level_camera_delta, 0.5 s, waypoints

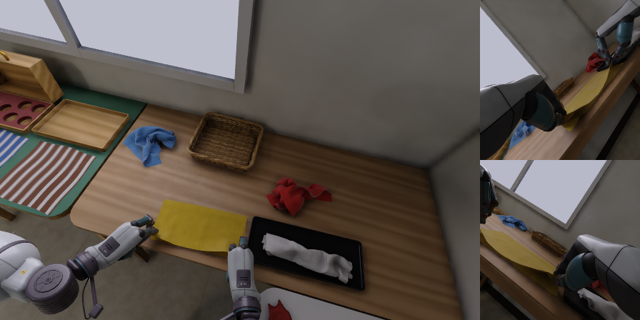R 39 739 189, -1 81 59, 1 -59 81, 0, tips 19 49 153, 30 62 155, 6 61 153. L -227 734 237, 29 80 52, -57 58 -58, 0, tips 19 -52 153, 30 -65 155, 6 -63 153. Base. Camera 777, 6 81 58, 100 -7 0

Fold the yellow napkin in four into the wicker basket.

R500500500500500500522t502488500i500518499m499518501 L500500500500500500522t503515500i500485499m500484502 B501500500
